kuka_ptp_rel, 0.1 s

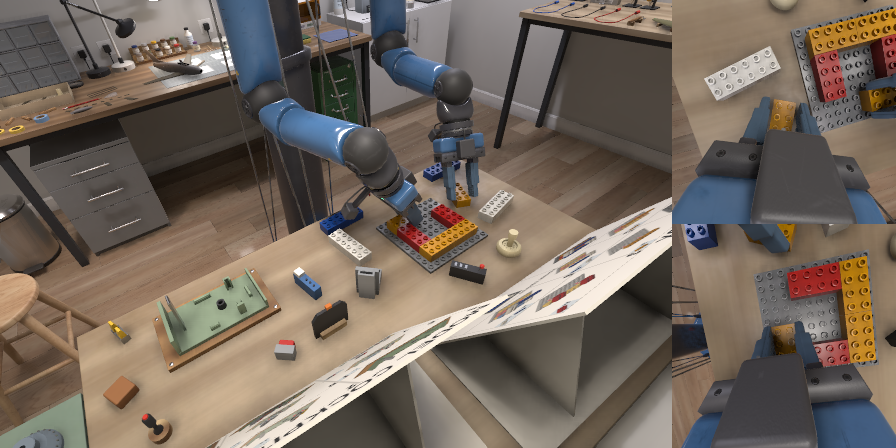R joints 8 -6 104 29 -94 -82, 418 -156 27, 12 47 -87, 97 -23 0, 31. L joints -30 -2 99 5 -68 -10, 469 -25 28, 39 -31 -87, -63 -78 0, 39. Torso joints 768. Base. Camera 729 -670 530, -54 52 -66, 74 67 -8

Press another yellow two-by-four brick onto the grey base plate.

R: GRIP(40.8)
L: GRIP(20.3)
